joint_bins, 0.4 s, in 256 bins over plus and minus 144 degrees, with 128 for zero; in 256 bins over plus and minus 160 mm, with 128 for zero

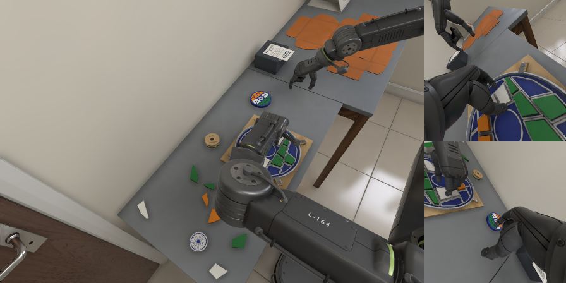R joints 107 84 -123 116 80 -37 7, 463 -329 115, 0 0 -100, 88 48 0, 37, tips 12 5 105, 13 73 105, 5 37 62, -8 34 55, -18 33 50. L joints 88 6 -116 88 89 -26 0, 441 -140 43, 0 0 -100, -12 99 0, 26, tips 13 -12 104, 13 -65 105, 5 -37 62, -8 -34 55, -18 -33 50. Torso joints 673. Base. Camera 301 350 757, 39 -40 -83, -81 -58 -9

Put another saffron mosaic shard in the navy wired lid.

128 128 128 128 128 128 128 117 128 128 128 128 128 128 128 128 128 128 128 128 128 128 128 133 141 125 143 125 129 128 66 128 126 128 128 129 128 128 128 128 128 128 128 128 128 128 128 128 128 128
